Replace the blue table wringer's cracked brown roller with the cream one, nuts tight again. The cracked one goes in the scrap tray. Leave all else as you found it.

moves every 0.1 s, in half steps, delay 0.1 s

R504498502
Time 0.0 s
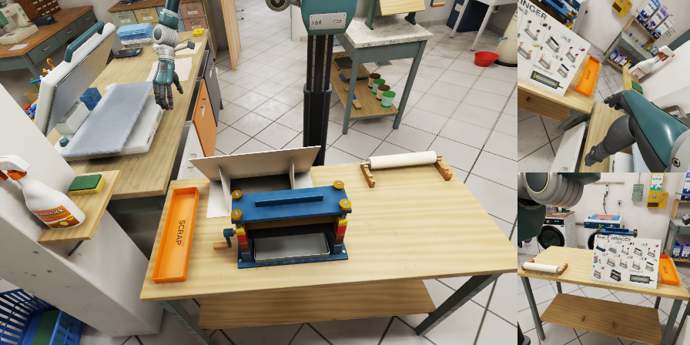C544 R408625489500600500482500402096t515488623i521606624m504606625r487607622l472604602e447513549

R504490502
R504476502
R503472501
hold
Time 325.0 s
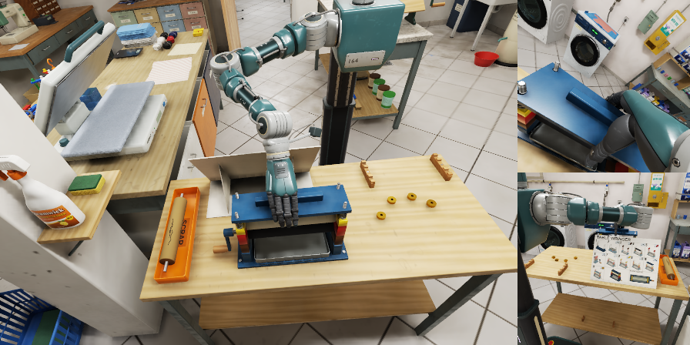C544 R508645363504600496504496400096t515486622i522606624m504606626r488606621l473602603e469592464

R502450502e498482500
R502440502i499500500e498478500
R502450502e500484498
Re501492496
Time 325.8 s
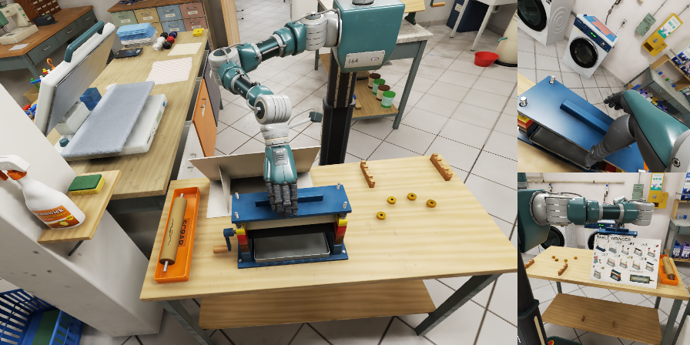C544 R508634363504600497504496400096t515488623i521606624m504606626r488607622l473603603e469588464

Ri501500500r500498500
Rm501501500r500479501l500495502
Ri502500500m502501500r501448487l502467504
Ri502500500r502439457l506441485
Rr502461447l506447456
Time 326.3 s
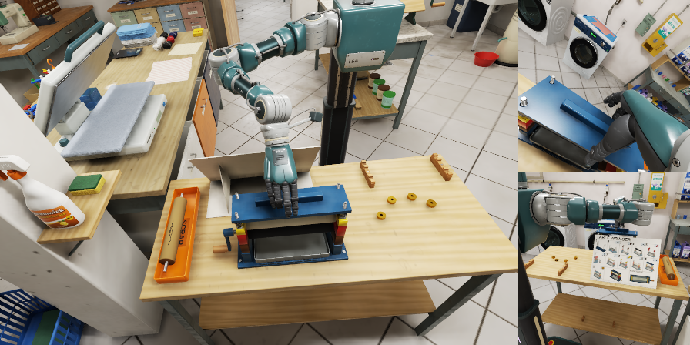C544 R508634363504600497504496400096t515488623i522606624m505607626r488564615l474578610e469588464

Rr501488466l503476457
Rl500498476
Rr500500498l500502493
Rr501500498l500500496
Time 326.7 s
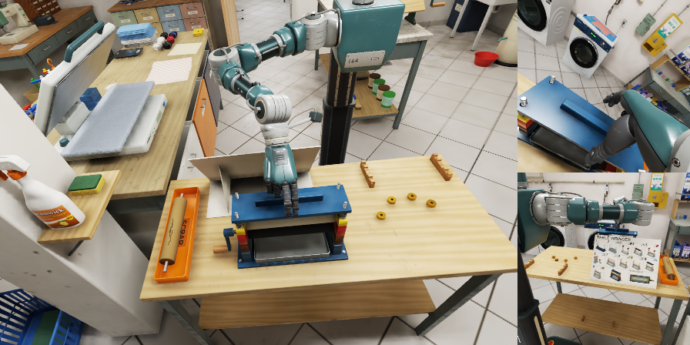C544 R508634363504600497504496400096t515488623i523606624m506607626r490539571l478539564e469588464

Rr501500498l501500498
Rr500501497l500500498
Rl500500499
Rr500500498
Rr500500499
R505494503t500508501i500493501m501496499
R507476505t500513501i500487501m501491499
R516456507t500515501i500486501m500488500
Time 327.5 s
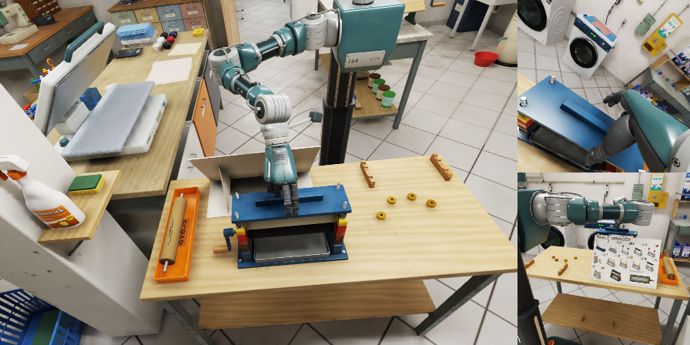C544 R508633363504600497504496400096t515490624i523603625m506605625r490540566l478539560e469588464

R538448517500502500500t500513500i500488500m500487500
R569454529500504502500t500513500i500488500m500487500
R603472542500506502500t500513500i500489500m500488500
R623490550500508502500t500506500i500495500m500488500
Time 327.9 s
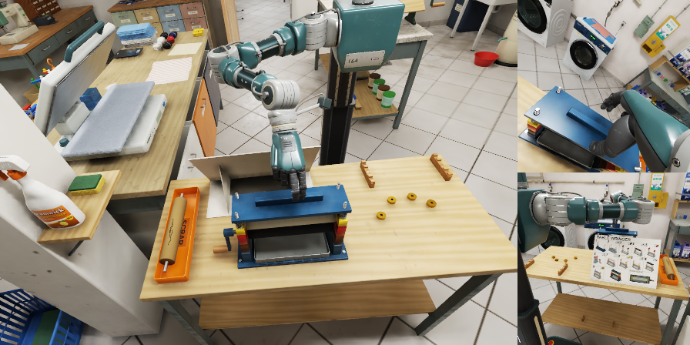C544 R515625366503600496503496400064t515509624i523585625m506589625r490540566l478539560e469585463

R630504555500510500500t500503500i500495500m500495500e528500457
R627510553500510500500t500502500m500495500e535498450
R621520553500508500500t500505500i500497500e544502444
R616534549502508502500t502520496i499490498m500490498r500500497l501500498
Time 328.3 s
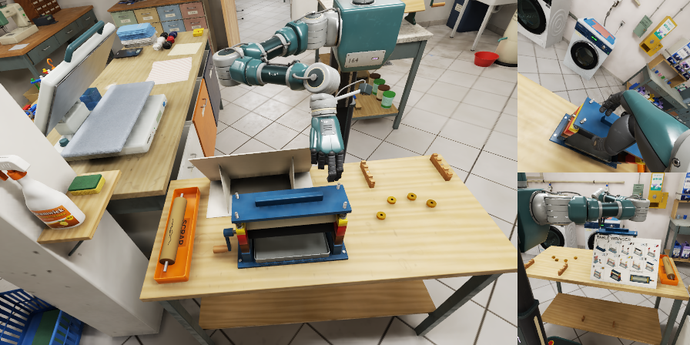C544 R537624375502600496497496400048t515515624i523578625m506579625r490540566l478539560e475585455

R612548546502508502500t501505500i500497500m500497500r500500499l501500500
R605564546500508500500t500494501i501502501m500502501r500500501
R599578543500508500500i501505501m500504501l500500501
R594588542500508500500e571548451
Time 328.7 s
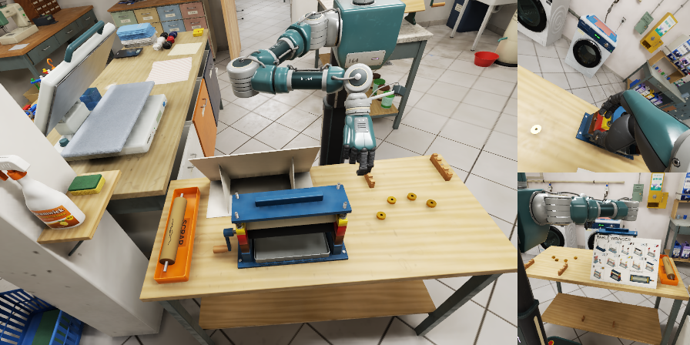C544 R562634385501600497491497400035t516523624i523573625m506574625r490540565l479539559e486590442

R592598538500508502500e576552454
R590602539500508502500
R588604539500508500500
R587602537500508500500
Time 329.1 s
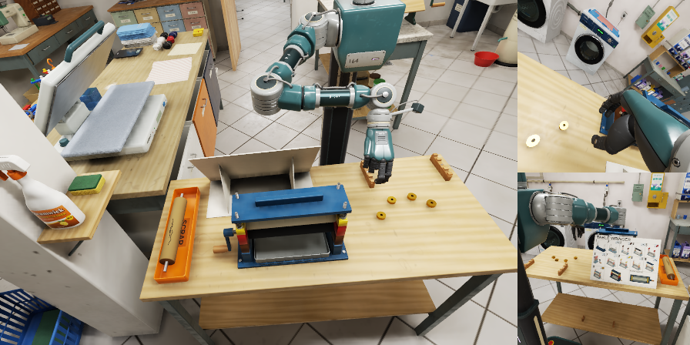C544 R580653393500600497485497401044t515517625i524576626m506576625r490540566l479539560e502601433

R585604538500508500500e591570487
R583604534500508502500e591564494
R565602529500506500500e575560505
R545598521500504500500e554556513
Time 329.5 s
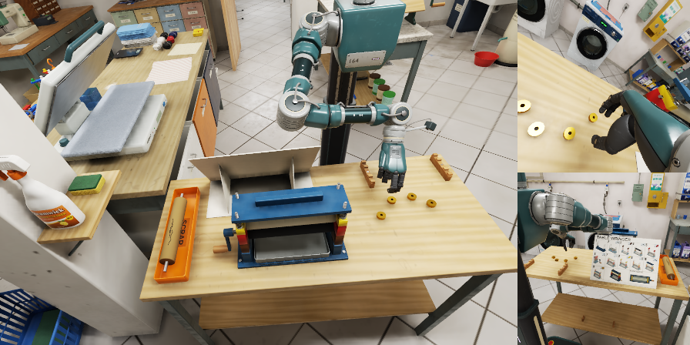C544 R597674400500600497479497402044t515517625i524576626m506576625r490540566l479539560e520615430

R523580512e530542514
R511558506e517528513
R502528502
R502510502
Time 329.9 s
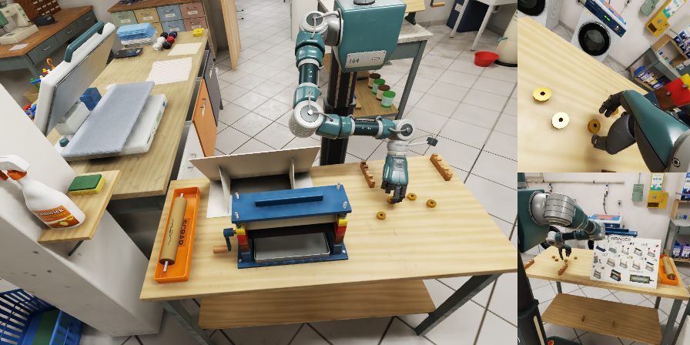C544 R603691403499600498477498403044t515517625i524576626m506576625r490540566l479539560e528624432

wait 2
R500498502
hold
R500502500
R502514498
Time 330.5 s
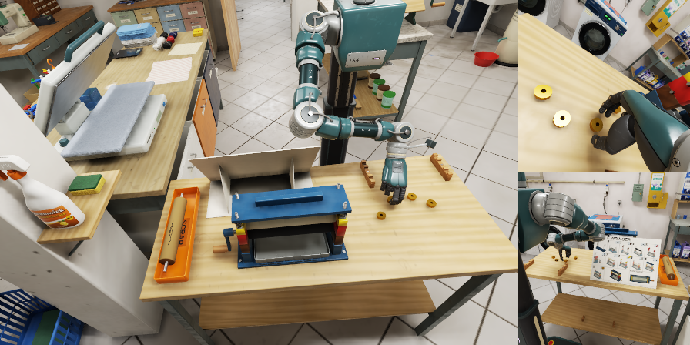C544 R603692403500600498478497403044t515517625i524576626m506576625r490540566l479539560e528625433

R502526498
R502528500
R500522500t500506500i500496500m500497500
Rt500511500i500490500m500491500
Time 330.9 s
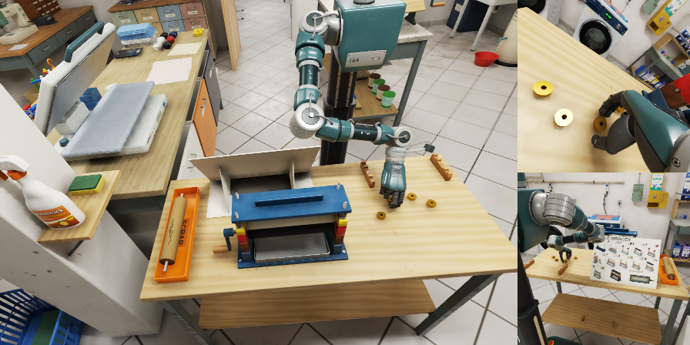C544 R603697402500600498478498403043t515518625i524576626m506576625r490540566l479539560e529627434

Rt500512500i500488500m500488500
Rt500505499i500498500m500498500r500500499
R502502502t500509498i499497499m500497499r500500497l500500498
Ri499497499
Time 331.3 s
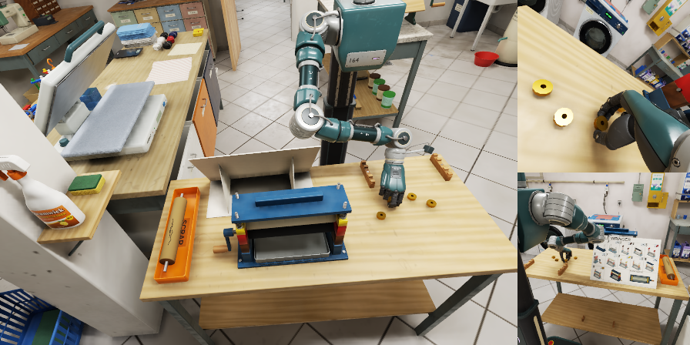C544 R603698402500600498478498403026t515527625i524567626m506568625r490540566l479539560e529627434

R502496502i499495499r500500497l501500497
R500484502m500497499r500500497
R500466502i500496499r500500497l501501498
R498444502t501504499i500497499m500498499r500500497l500500498e489472484
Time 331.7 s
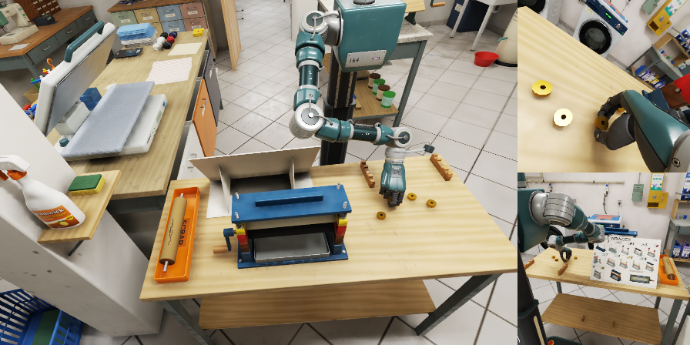C544 R603696402500600498478498403023t515528624i523566625m506567625r490540562l479539556e529627434

R490426500r500501498l500501498e480462482
R469412498500502500500t501505499e460454484
R442404498500504500500t501507499l500501499e437450493
R417404495500506500500m500497499r499501499l500501499e417448503
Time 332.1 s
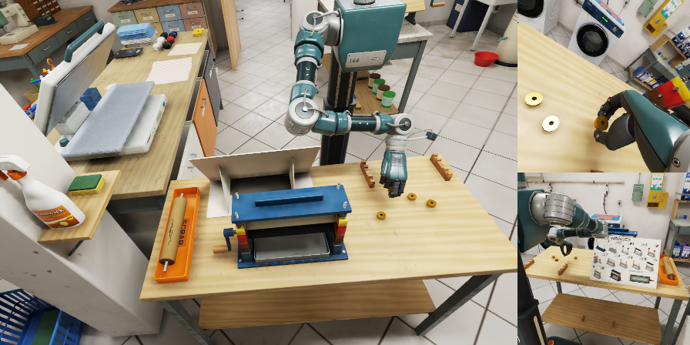C544 R599681401500600497477497403024t515528624i524566625m506567625r490541559l479540554e524620431

R403408494500506502500t501507498i499496499r499501498e407444513
R398412492500506502500l500500499e404442522
R399412494500506500500r500501499e404440530
R399412494500506500500e408438537
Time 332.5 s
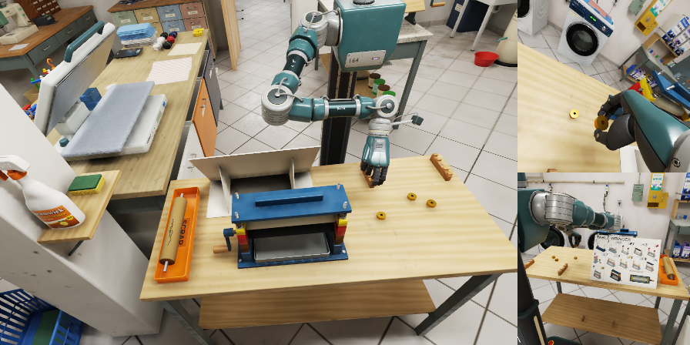C544 R579662400500600497473497404023t515529624i523566625m506567625r490542558l478541553e506609433

R399412494500508502500
R399410494500508502500
R398412492500506502500
R398418490500506500500
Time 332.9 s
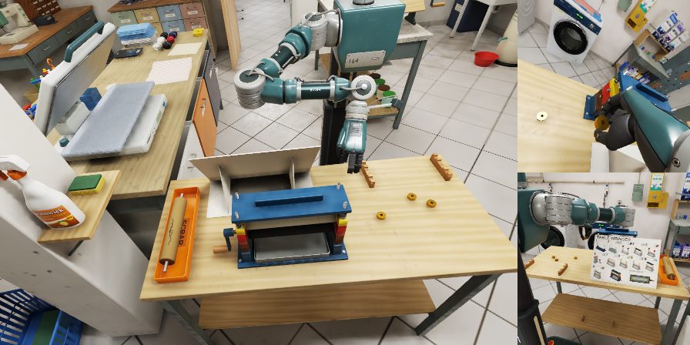C544 R558645399499600497468497405023t515529624i523566625m506567625r490542558l478541553e488598442

R397426487500506500500e428452576
R394436481500506500500e437454578
R390444474500508502500
R388458470500508502500
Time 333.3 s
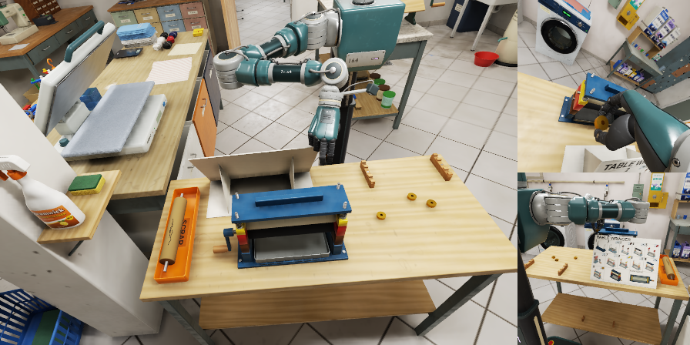C544 R536630395500600497464497407023t515529624i523566625m506567625r490542558l478541553e473588457

R384468465500506502500
R381480459500506500500
R379488456500506500500
R378494452500508500500
